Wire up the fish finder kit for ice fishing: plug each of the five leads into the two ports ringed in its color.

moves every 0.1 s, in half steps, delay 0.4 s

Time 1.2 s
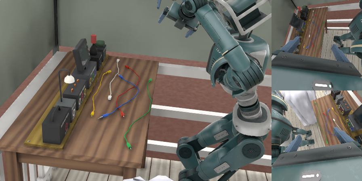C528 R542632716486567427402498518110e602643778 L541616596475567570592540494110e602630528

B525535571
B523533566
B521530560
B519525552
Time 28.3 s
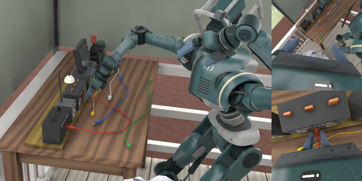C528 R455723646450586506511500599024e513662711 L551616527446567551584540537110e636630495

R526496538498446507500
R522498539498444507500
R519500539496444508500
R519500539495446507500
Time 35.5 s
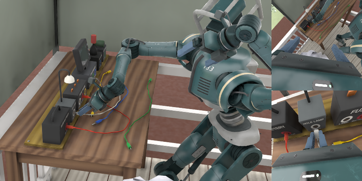C528 R449724608429570508511500599015e502669676 L551616527446567550584540537110e636630495

hold
R488502502
R480504504
R471504503
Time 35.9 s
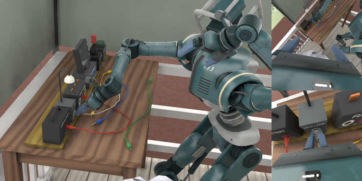C528 R447724608429570508511500599015e502669676 L551616527446567550584540537110e636630495

R465506505
R464506506
R465506505
R480504504
R491502502
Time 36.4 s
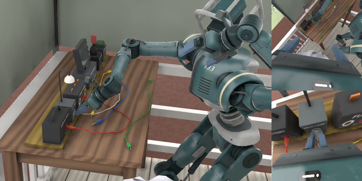C528 R447724608431571508512500599015e502669675 L552616527446567550584540537110e636630495

R494500502
hold
hold
R493500501501500502500
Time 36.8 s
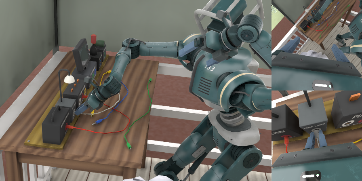C528 R447724608430571508512500599015e502669676 L551616527446567550584540537110e636630495

hold
hold
R496500501500500503513
R498500501
R502502499500500500500
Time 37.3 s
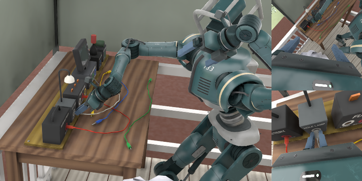C528 R447724608430571509512499599015e502669675 L551616527446567550584540537110e636630495

hold
hold
hold
hold
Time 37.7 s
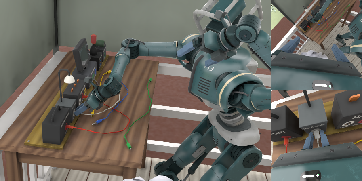C528 R446724609429570509512500599028e502670675 L551616527446567550584540537110e636630495

hold
R511480501500500500497e499482506
R523460507500504500500
R537454537499518498500
R550460570499532496500
R554476598498544494500
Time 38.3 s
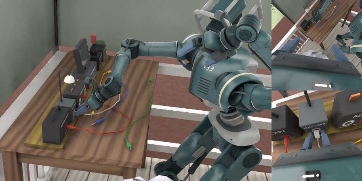C528 R448723608430570508512500599025e502668676 L551616527446567550584540537110e636630495

R552492615496552493500
R550500622495556494500e515500563
R551502623496556495500e519478562
R551504623496556493500e522454559
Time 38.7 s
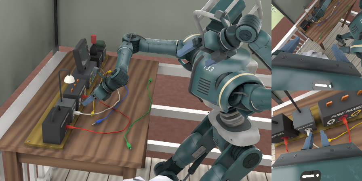C528 R457714622434572522532500595025e503664684 L551616527446567551584540537110e636630495

R551502623495556494500e529442561
R552502620495556494500e535456565
R554504621495556494500e542468571
R555504618493556495500e549488576
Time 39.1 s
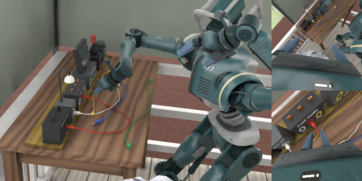C528 R469714648451576544568501574025e507660698 L551616527446567551584540537110e636630495

R552506615493556495500e556508581
R550512612495552497500e560516577
R545520600496546498500
R530530566496532498500
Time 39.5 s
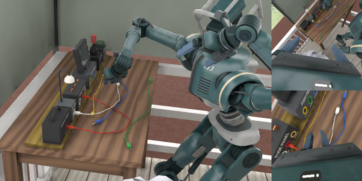C528 R480715674475579555592501540025e516653713 L551616527446567551584540537110e636630495

R515538531499516498500
R506526511
R501508502
hold
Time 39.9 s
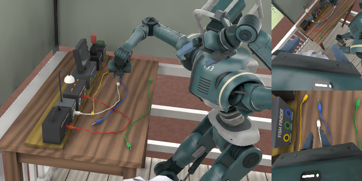C528 R489719695495582557600500508025e528657727 L551616527446567551584540537110e636630495

hold
hold
hold
R497506513500502500503
R496514527500504500500
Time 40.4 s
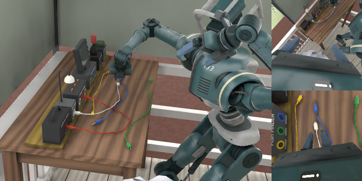C528 R490722696497582558600500506025e528658728 L551616527446567550584540537110e636630495

R495526538500506500500
R493536542
R494540531500502500500
R497538515500502500500
R499530506
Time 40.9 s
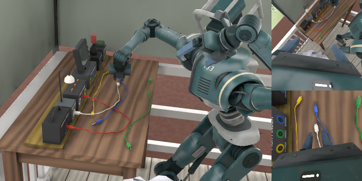C528 R489725701498582558600500503028e530659730 L551616527446567550584540537110e636630495

R500522500
R500512500
R500504500
hold
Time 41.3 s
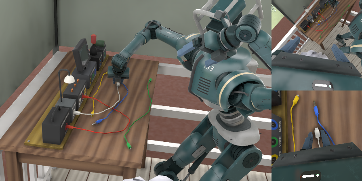C528 R489733706499582558600500502028e531662730 L551616527446567550584540537110e636630495

hold
R500502500498500501472
R502500499
R497498500
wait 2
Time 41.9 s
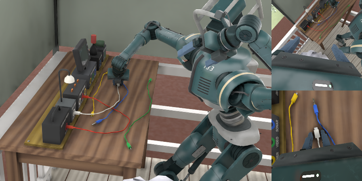C528 R489734706499581558600500502028e531662730 L551616527446567550584540537110e636630495

hold
hold
hold
R502482499
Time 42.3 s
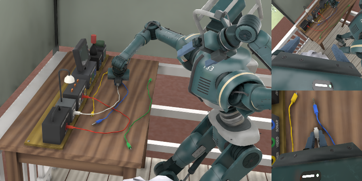C528 R489734706499582557600500502015e531662731 L551616527446567550584540537110e636630495

R499460496500498500500
R492440478500488500500
R486430455502474499500e487470487
R478440432502462499500e474470477
R474456418502452499500e464474465
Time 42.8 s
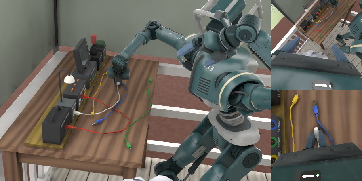C528 R489730705498582557600501502015e532661731 L551616527446567550584540537110e636630495

R471474410500448500500
R470484409500448500500
R470490409500448500500
R470496409500448500500
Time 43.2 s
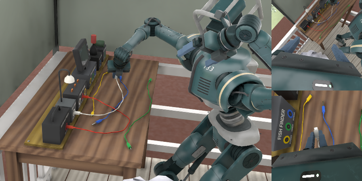C528 R484717691483582555596500529015e527656726 L551616527446567550584540537110e636630495

R471498407498448501500
R471500407498448501500
R473502406500446500500e474488459
R473502406500448500500e476488458
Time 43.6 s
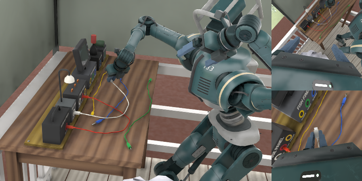C528 R478715671463582545577499564015e519653717 L551616527446567550584540537110e636630495

R471502407500448500500e478494461
R469508412500448500500e481500464
R458522426498456501500
R446538446498468501500
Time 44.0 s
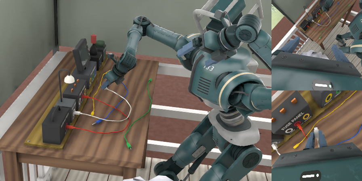C528 R471715650449582527545500589015e513651707 L551616527446567550584540537110e636630495

R450540474500482500500
R465532495
R483518504
hold
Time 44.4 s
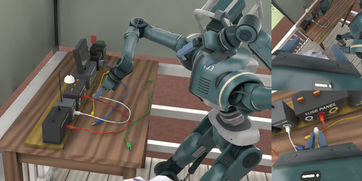C528 R462720634443582508514500599015e508653700 L551616527446567550584540537110e636630495

hold
R500500500
R497500500
R488500502
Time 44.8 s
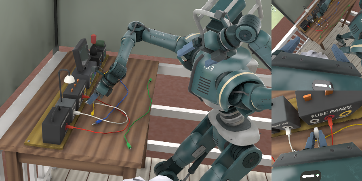C528 R458724633443582507512500599015e508655699 L551616527446567550584540537110e636630495

R481500502
R476500502
R476500502
R477500503
R480500504
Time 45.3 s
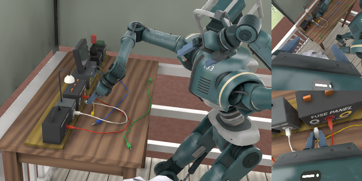C528 R456724634443582507512500599015e507655698 L551616527446567550584540537110e636630495

R486498501498500501500
hold
hold
hold
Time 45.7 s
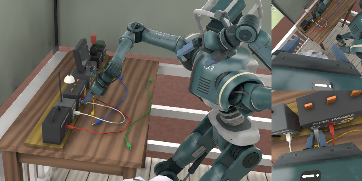C528 R451724634443582507512500599015e507656697 L551616527446567550584540537110e636630495

R488500502
R480502504
R473504504
R465506505e497496490
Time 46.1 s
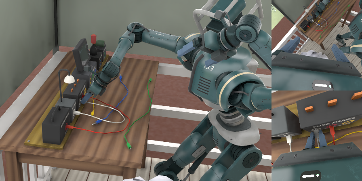C528 R450724634444582506512500599015e507656697 L551616527446567550584540537110e636630495

R464506506e497496490
R467506504e498502494
R480504504
R491502502
